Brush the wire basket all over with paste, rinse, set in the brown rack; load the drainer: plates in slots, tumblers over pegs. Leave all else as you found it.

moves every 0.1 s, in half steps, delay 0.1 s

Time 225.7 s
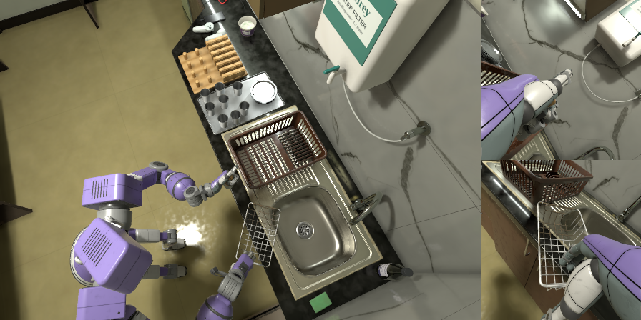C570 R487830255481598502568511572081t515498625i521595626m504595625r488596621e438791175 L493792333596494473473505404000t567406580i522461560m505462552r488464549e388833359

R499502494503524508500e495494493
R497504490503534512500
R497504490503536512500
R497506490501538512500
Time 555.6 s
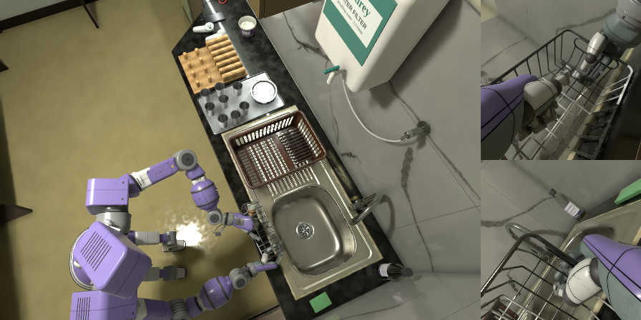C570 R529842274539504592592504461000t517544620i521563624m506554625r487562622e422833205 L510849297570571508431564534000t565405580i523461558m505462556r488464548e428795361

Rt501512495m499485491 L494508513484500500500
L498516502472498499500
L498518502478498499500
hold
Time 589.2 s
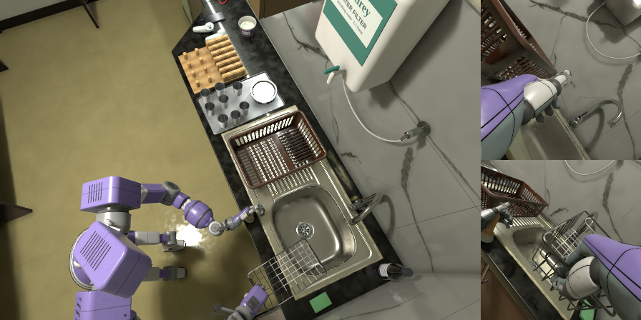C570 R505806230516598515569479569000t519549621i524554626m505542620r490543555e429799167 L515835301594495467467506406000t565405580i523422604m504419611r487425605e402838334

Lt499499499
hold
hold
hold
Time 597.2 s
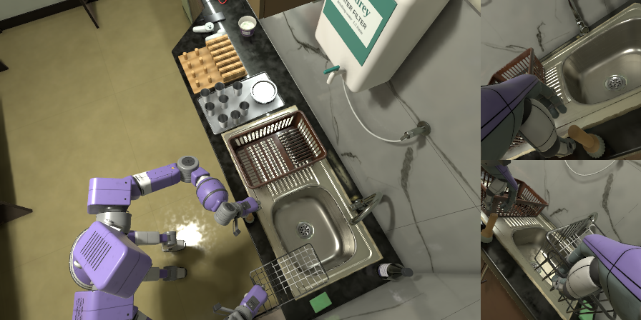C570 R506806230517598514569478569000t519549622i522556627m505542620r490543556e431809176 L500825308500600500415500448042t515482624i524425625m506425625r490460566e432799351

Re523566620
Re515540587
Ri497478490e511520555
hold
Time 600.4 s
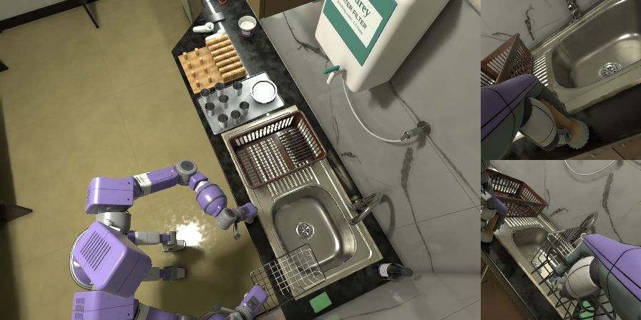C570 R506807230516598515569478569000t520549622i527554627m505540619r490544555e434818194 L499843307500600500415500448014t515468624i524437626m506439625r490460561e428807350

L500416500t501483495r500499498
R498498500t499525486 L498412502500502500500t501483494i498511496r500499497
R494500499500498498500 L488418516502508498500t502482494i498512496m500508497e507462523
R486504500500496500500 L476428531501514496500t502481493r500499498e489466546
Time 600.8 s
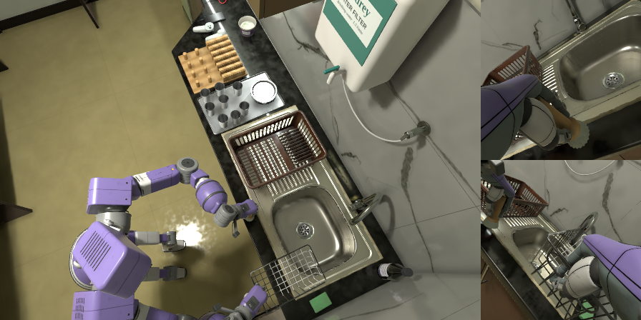C570 R505807229516598514569478569000t520549622i526554627m505540619r490544555e434819194 L498826308501600500414501450013t515467624i524438626m506440625r490458558e431800352

R468512502500492500500m500499499 L463434547503522492500t502480493i497512496m500509497
R454518502500488502500 L456444556503528490500r500499499
R447522498498486502500 L453450560503530490500t502481493i497512496m500508497r500499499
R447524498498484502500e466512466 L453448560505530489500t502482494m500507497
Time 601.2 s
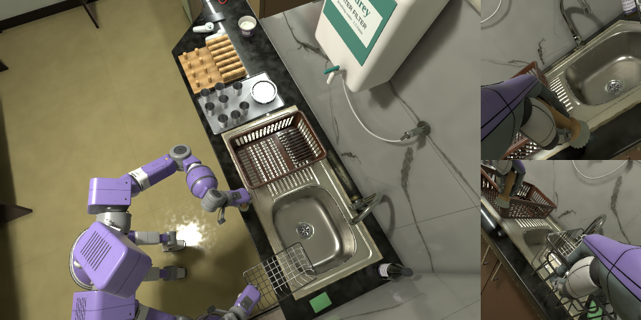C570 R496811230513598515564480575000t520549622i526554627m505540620r490544555e429823192 L490813320509600501406509467013t515467624i524438626m506440625r490457557e421795368

R446524501500484504500e463510462 L455448560505530489500i498511496
R446524501500484504500i492476489m500499500e463510462 L457450558503528492500t501483494m500506497
R444526501500484504500e461508460 L463460547501522494500
R446524501500484504500 L476474531501516496500t501484495
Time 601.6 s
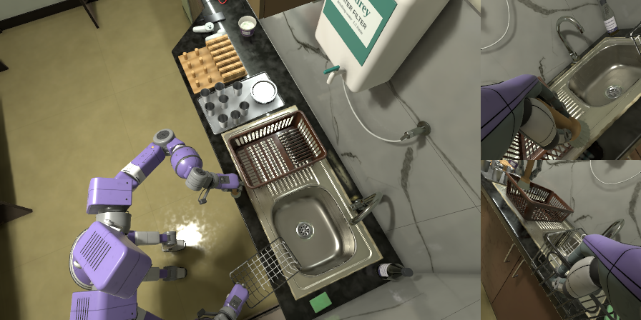C570 R484816230508598515555483582000t520549622i526554627m505540620r490544555e421825183 L481802332516599502402516487013t515467624i524438626m506440625r490457556e405789382

R445524499500484504500 L490486513502508498500t501483494
R447524498500486502500 L499496504
R448524500498486502500e460502469 L500500500500500500500
R450522500499486504500e463496462
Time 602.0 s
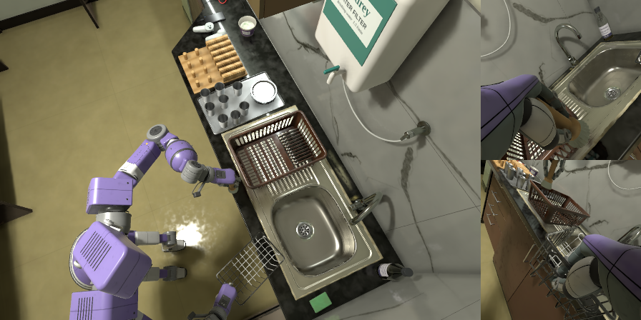C570 R472822230504599515546485588000t520548622i526554627m505540620r490544555e413827178 L480801333517598502402517491013t515467624i524438626m506440625r490457556e402787384

R460516499500488504500
R474510499502492502500
R488504501
hold
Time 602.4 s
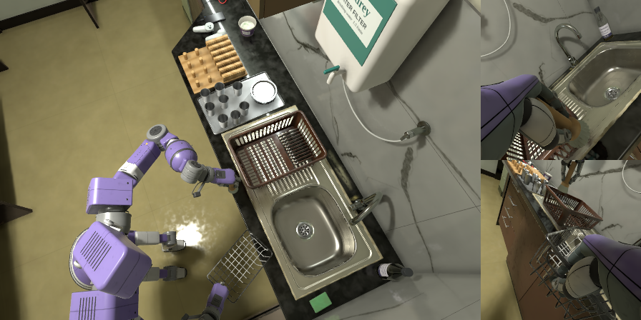C570 R466824230501599515541486590000t520548622i526554627m505540620r490544555e408827175 L479801333517598502402517491013t515467624i524438626m506440625r490457556e402787384

hold
hold
Re503504508
Re505512522
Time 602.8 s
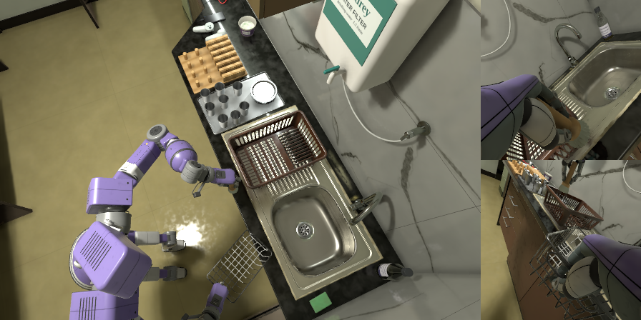C570 R466824230501599515541486590000t520548622i526554627m505540620r490544555e408828175 L479801333517598502402517491013t515467624i524438626m506440625r490457556e402787384

hold
hold
L500500500
Ri492475488
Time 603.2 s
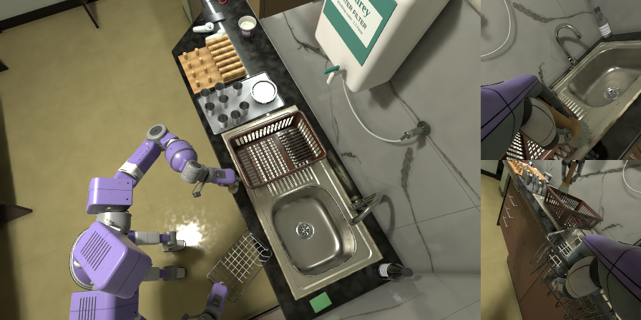C570 R466824230501599515541486590000t520548622i526554627m505540620r490544555e409829178 L480801333517598502402517491013t515467624i524438626m506440625r490457556e402787384

hold
hold
Ri493475488
Le507524489
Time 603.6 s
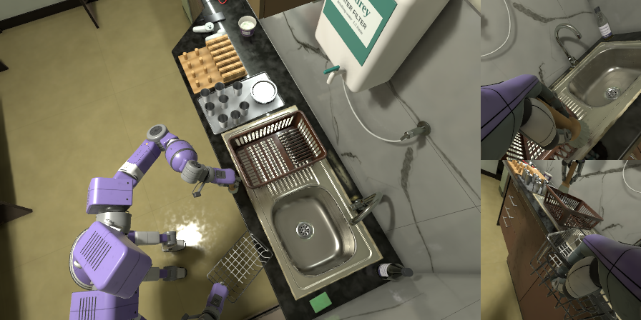C570 R466824230501599515541486590000t520548622i525555627m505540620r490544555e409829178 L480801333517598502402517491013t515467624i524438626m506440625r490457556e402787384

Le512546480
Le515552474
Le516554470
Re503504506 Le516552468
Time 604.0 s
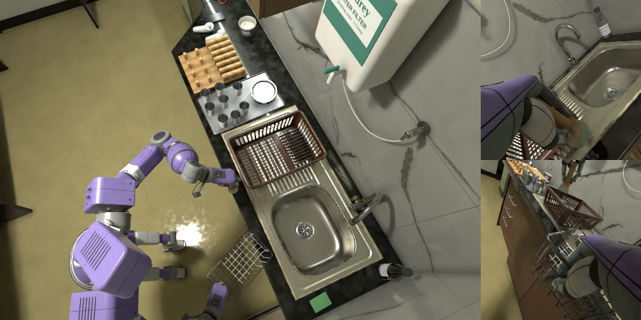C570 R466824230501599515541486590000t520548622i525554627m505540620r490544555e409829178 L480801333517598501402517491013t515467624i524438626m506440625r490457556e405798379

hold
Le505512491
hold
hold
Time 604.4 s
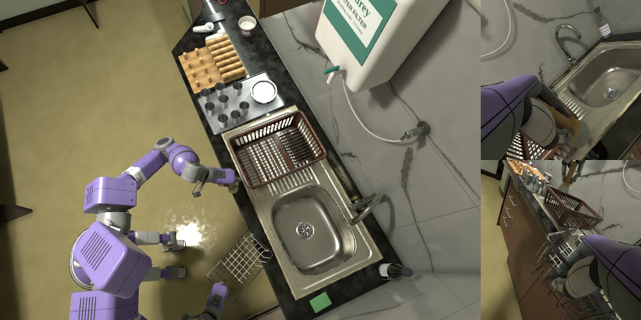C570 R466824230501599515541486590000t520548622i525554627m505540620r490544555e409829178 L480801333517598501402517491013t515467624i524438626m506440625r490457556e406802376

hold
B503500501
B510499505
B520497510
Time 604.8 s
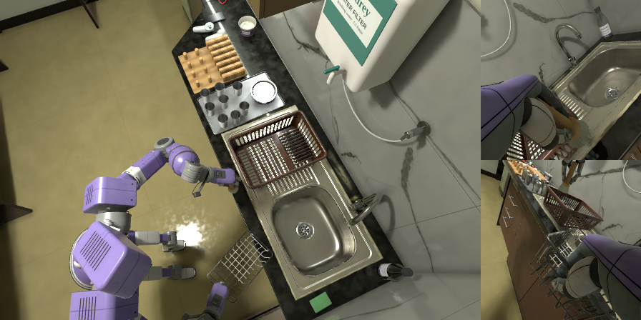C570 R467824231501599515540486590000t520548622i525554627m505540620r490544555e411829179 L480800334518598502402518491013t515467624i524438626m506440625r490457556e407802376

B531495515
B541494519
Lt501482494i498512496m500506498 B549494523
B557494527
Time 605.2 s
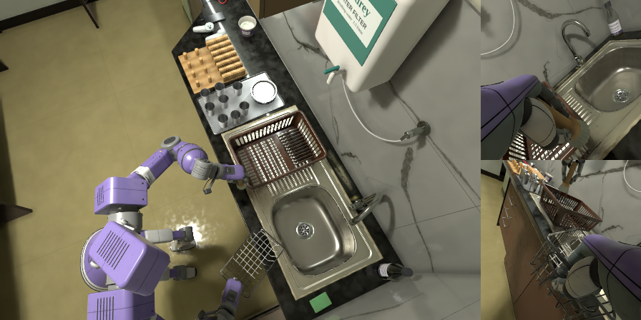C570 R486824236500599515535486592000t520548622i524554627m505540620r490544555e432829181 L493800340517598503403518485013t515467624i524438626m506440625r490457556e418802378

R504500501 B561493530
B564492531
B567492532
B568492533
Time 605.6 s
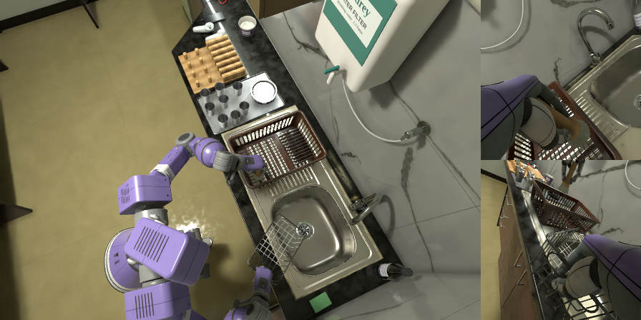C570 R516824247499599515527486595000t520548622i524554627m505540620r490544555e468829188 L514801352517598504404518476013t515467624i524438626m506440625r490457556e435802383

B566493532
Lt501483494 B563493531
B557493528
B550494524
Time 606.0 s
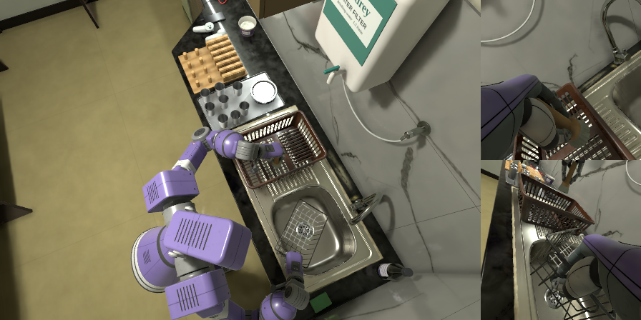C570 R545825262497599514518486597000t520548622i524554627m505540620r490544555e502829198 L533801366516599506407517467013t514467624i524438626m506440625r490457556e451802389

B543495521
B533496516
B524497512
B512498506
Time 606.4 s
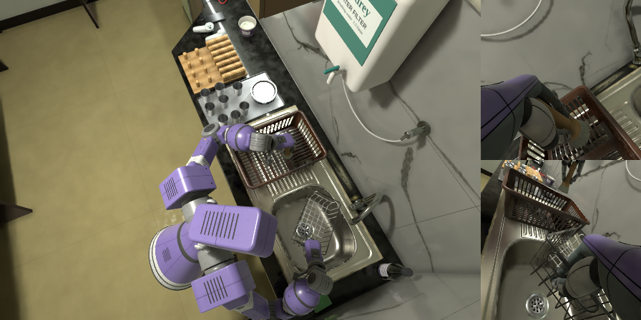C570 R561825272496599514513486598000t520548622i524555627m505540620r490544555e521829205 L543801375516599506409517463013t514467624i524438626m506440625r490457556e460802394

hold
hold
hold
hold
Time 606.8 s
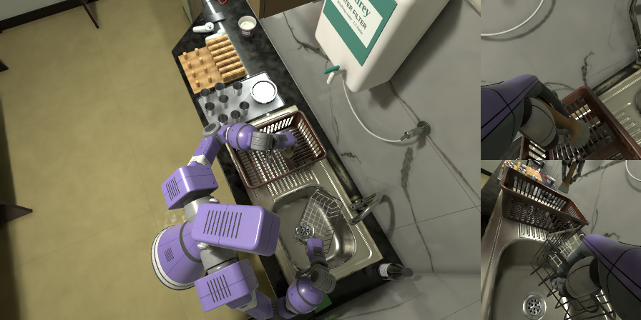C570 R561824272496599514512486598000t520548622i524554627m505540620r490544555e521829205 L543801375516598507409517462013t514467624i524438626m506440625r490457556e461802394

hold
hold
hold
R500500496502502498500 L488502516
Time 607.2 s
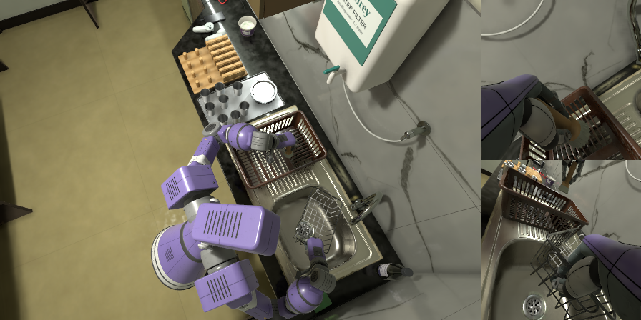C570 R561824272496599514512486598000t520548622i524554627m505540620r490544555e522829206 L543801375516598507409517462013t514467624i524438626m506440625r490457556e461802394

R499504492503504496500 L476504537500498500500
R498508486503506496500i493476489 L461506561498496500500
R500510480503510494500 L449510577498496502500
R499512474505512491500 L442512588498496502500
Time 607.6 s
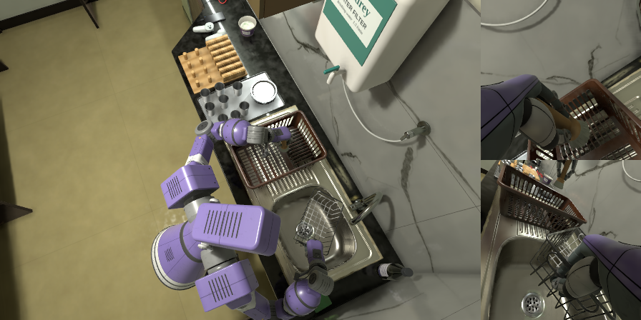C570 R561826269500599516517484597000t520548622i526554627m505540620r490544555e517831203 L536802387515599506410516460013t514467624i524438626m506440625r490457556e447799397

R499516474505512491500i492476489 L443510590499494504500
R499518474505514491500 L443510592499492504500
R501518474503514492500 L445512589499492504500e429478495
R501520474503514492500 L445514589499492504500e448500488
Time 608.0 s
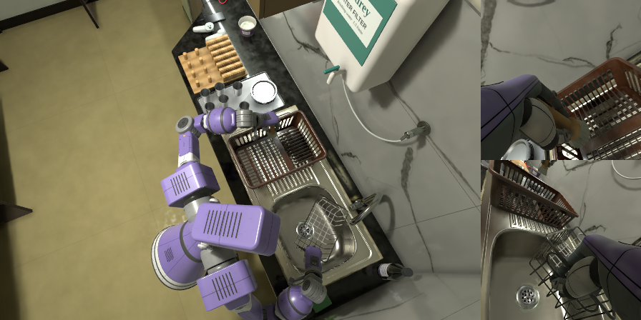C570 R561830263508598518525481595000t520548622i525554627m505540620r490544555e507833199 L523805406512599505411513456013t514467624i524438626m506440625r490457556e428793397

R501522476503514492500 L445516591499492506500
R501522478503514492500 L445518589499490506500t502484495m500506498
R502522480503514492500 L443516590501488506500
R504524481503514492500 L444518587501490506500
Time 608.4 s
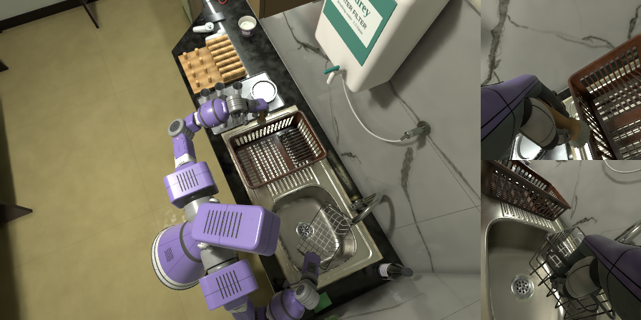C570 R562835258515597519534477591000t520548622i525554627m505540620r490544555e497836198 L511808426508600505414510450014t515467624i524438626m506440625r490457556e422796395

R504524483501512490500 L445520589499490506500
R504524485501512492500 L446520589499488506500
R506526487501514492500 L445522589501488506500
R507526491501514492500 L446522587501488506500
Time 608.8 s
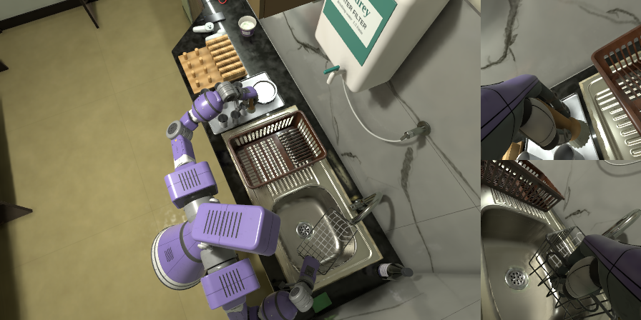C570 R563841255522596517541475588000t520548622i525554627m505540620r490544556e488838199 L499813445504600504418506443014t515467624i524438626m506440625r490457556e420797394

R507524493501514492500e462514521 L446524587501488506500
R507522495501514492500 L446524589503488506500
R507520495501512492500 L450524583502490504500
R506516497501510494500 L460520567502492502500
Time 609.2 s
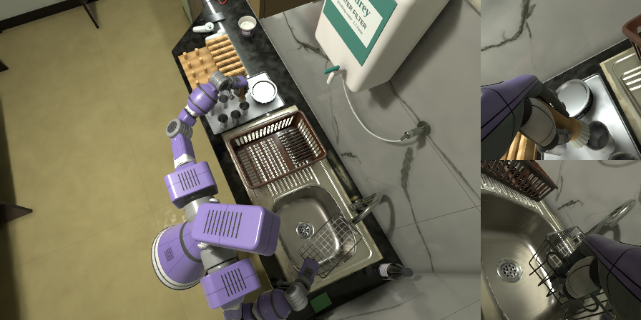C570 R565846254529595515548473583000t520548622i525554627m505540620r490544556e481841203 L488818464500600504423503437014t515467624i524438626m506440625r490457556e421793395

R502510498500506496500 L473512546502494502500
R500504500 L487506522
hold
R500498500502500498500
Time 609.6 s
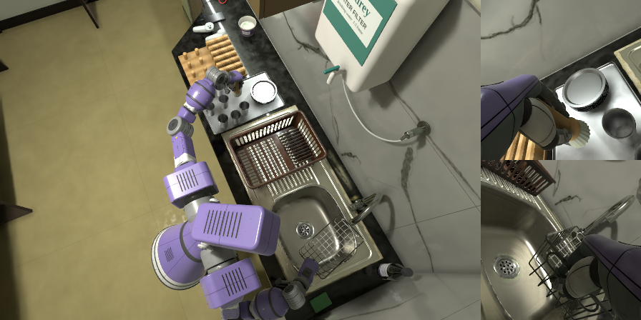C570 R566847253530594513550473582000t520548622i525554627m505540620r490544556e479841204 L484820470499600505424503435014t515467624i524438626m506440625r490457556e422792396

hold
L502500500
L504512500
L506526497500502500500
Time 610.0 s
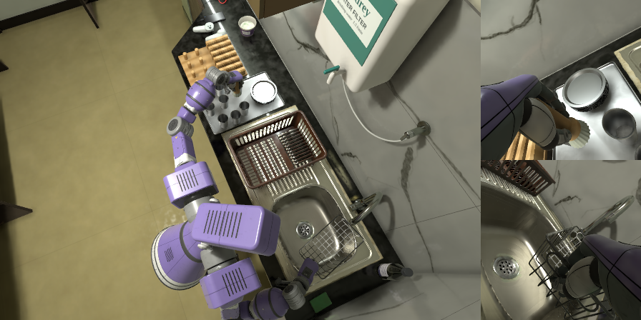C570 R566847253531594513550472582000t520548622i525554627m505540620r490544556e479841204 L484821470499600506424503435014t515467624i524438626m506440625r490457556e422792396

Ri492475488 L506548497500504502500
L504564500
L502572500
L502574498
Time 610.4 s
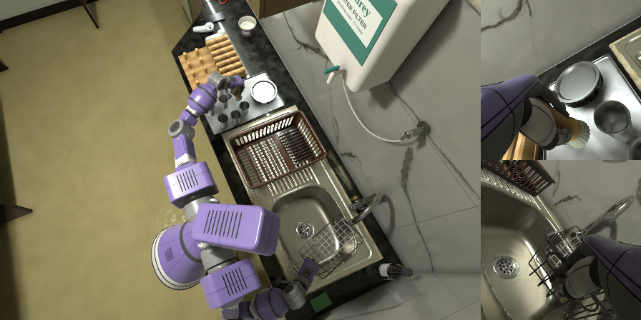C570 R566847253531594513550472582000t520548622i526554627m505540620r490544556e479841204 L485834470498600505423502436014t515467624i524438626m506440625r490457556e423798394

L500566500t502485495m500505498
L500550500
L500532500
L500516500
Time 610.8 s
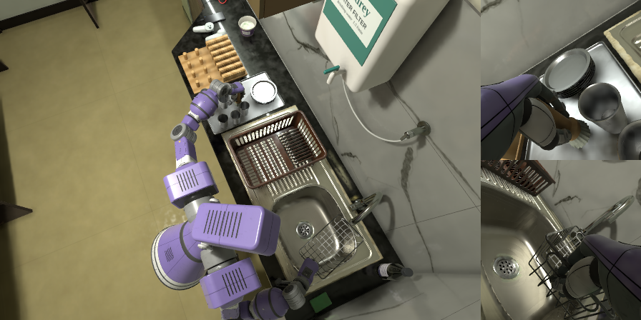C570 R566847253531594513550472582000t520548622i526554627m505540620r490544556e479841204 L485845470499600506423502436014t515467624i524438626m506440625r490457556e424802393

L500506500
hold
hold
Lt501492498i499506498m500502499
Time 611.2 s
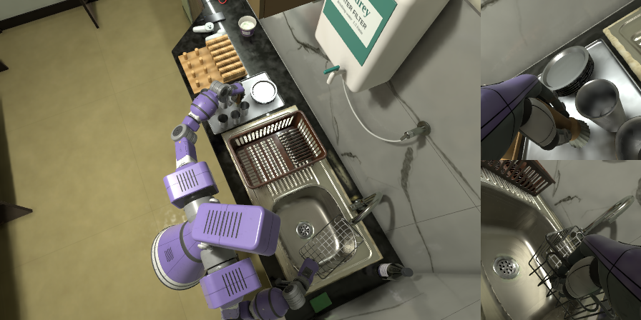C570 R566847253531594513550472582000t520548622i526554627m505540620r490544556e479841204 L485846470499600506423503436014t515467624i524438626m506440625r490457556e424803393

Lt500499500i500501500m500501500
Lt500501500i500499500m500499500
L500500500t500501500i500498500m500498500
Lt500502500i500498500m500497500
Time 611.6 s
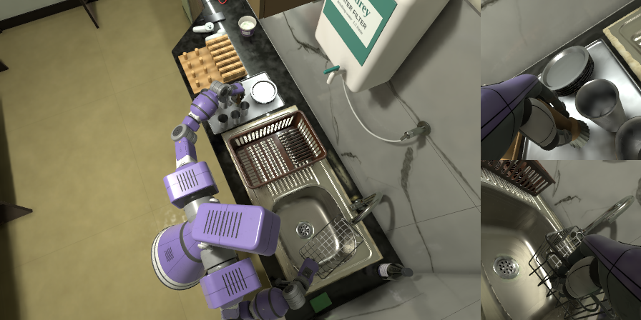C570 R566847253531594513550472582000t520548622i526554627m505540620r490544556e479841204 L485846470499600506423503436017t515470624i524436626m506439625r490457556e424803393

Lt500502500i500497500m500497500
Lt500508500i500492500m500491500r500502504
Li500494500r500501505
Lr500501505
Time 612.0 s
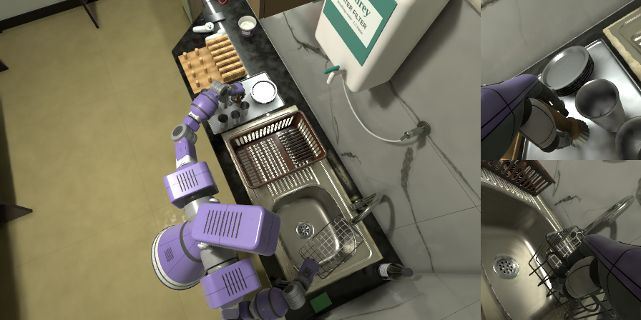C570 R566847253531594513550472582000t520548622i526554627m505540620r490544556e479841204 L486846470499600506423503436030t515476625i524429626m506431625r490458559e424803393

Lr500501505
Lr500501505
Lr500501504
hold
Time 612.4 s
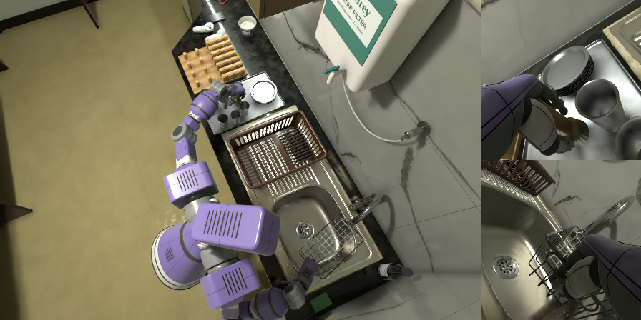C570 R566847253531594513550472582000t520548622i526554627m505540620r490544556e479841204 L486846470499600506423503436034t515478624i524429626m506429625r490459565e424803393

hold
hold
hold
L500486500
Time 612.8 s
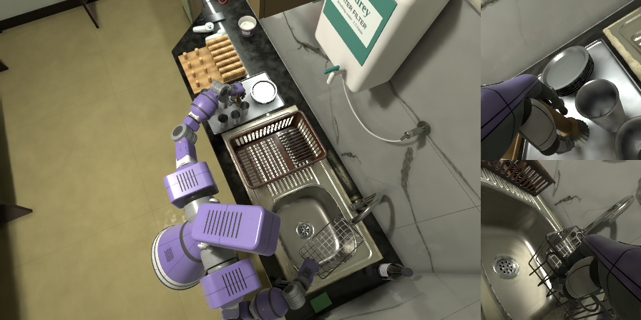C570 R566847253531594513550472582000t520548622i526554627m505540620r490544556e479841204 L486846470499600506423503436034t515478624i524429626m506429625r490460566e424803393

L500464500
L500438500
Ri492475488 L498422500
L505416493502502500500
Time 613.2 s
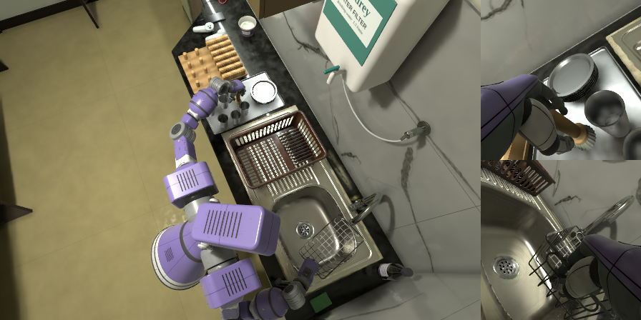C570 R566847253531594513550472582000t520548622i525554627m505540620r490544556e479841204 L485834470499600506423503436034t515478624i524429626m506429625r490460566e423798394

L518420484508502497500
L539434469518504496500
L561446452528508495500
L575458438533510492500
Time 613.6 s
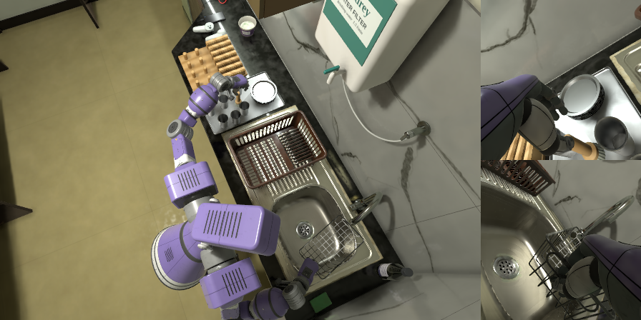C570 R566847253531594513550472582000t520548622i524554627m505540620r490544556e479841204 L494819464502598519421513440034t515478624i524429626m506429625r490460566e421797394

Ri493475488 L579462434533512490500
L578466430533514490500
L580468428533518490500
L578470428529520490500
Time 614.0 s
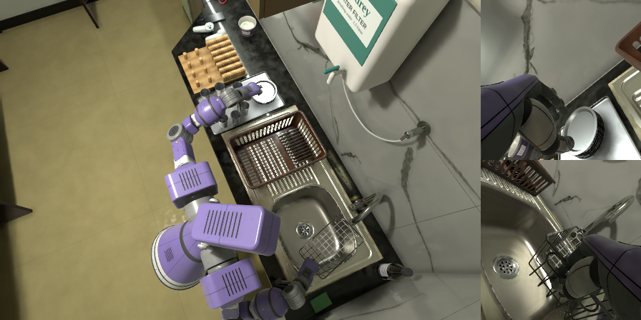C570 R566847253531594513550472582000t520548622i525554627m505540620r490544556e479841204 L511811449512590542417532454034t515478624i524429626m506429625r490460566e421802392

L576474426527522491500
L577476424527526491500
L575480422525528491500
L573484421523528491500
